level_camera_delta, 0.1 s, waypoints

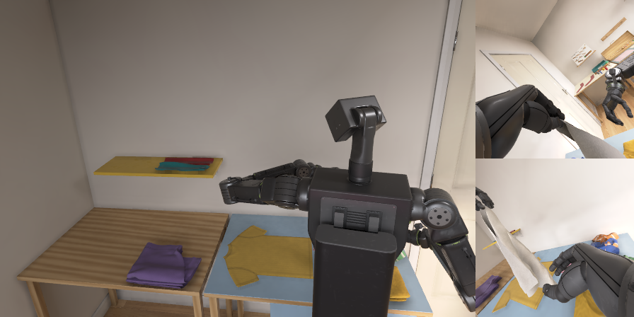R 558 841 1222, -93 36 8, 8 -1 100, 24, tips 13 21 104, 18 57 106, 3 58 105, -11 59 102, -23 60 92. L 411 646 1308, 56 82 9, -82 57 -10, 0, tips 12 -34 105, 20 -39 104, 4 -39 106, -10 -38 102, -23 -40 92. Base. Camera 1906, -2 36 93, 100 5 0

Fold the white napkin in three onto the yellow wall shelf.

R476526508492500506501t500500500i501500499m500501500r500500500l500501500 L496500500498514505501t503482493i496507497m500505498r500500500l500500500 B500500500
